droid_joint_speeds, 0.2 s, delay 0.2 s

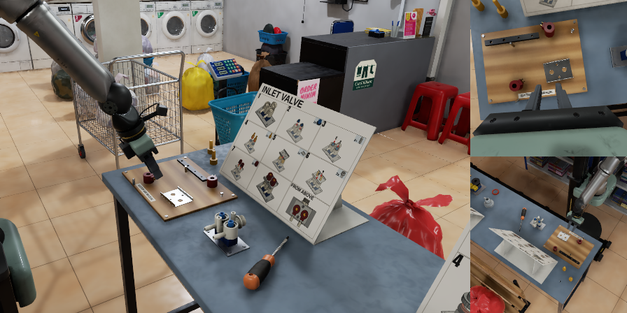R joints 36 22 -52 131 51 18 144, 85 -447 81, -2 -38 -92, -100 5 0, 28. Torso joints 514. Base. Camera -825 -73 582, 74 -51 -43, -56 -83 3

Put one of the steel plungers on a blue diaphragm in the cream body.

[-0.43, 0.15, 0.02, 0.02, 0.08, -0.08, 0.32, 0.75, 0.000, 0.000, 0.000, 0.00]
